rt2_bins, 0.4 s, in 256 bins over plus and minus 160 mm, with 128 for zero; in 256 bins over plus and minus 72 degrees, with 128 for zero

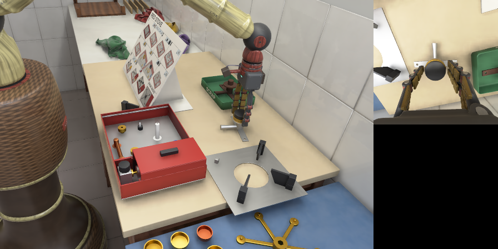R 824 -100 59, 0 0 -100, -1 100 0, 70. Base. Camera 473 -925 632, 15 80 -58, 99 -15 5

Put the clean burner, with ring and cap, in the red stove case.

0 127 128 128 128 128 128 157 128 128 128
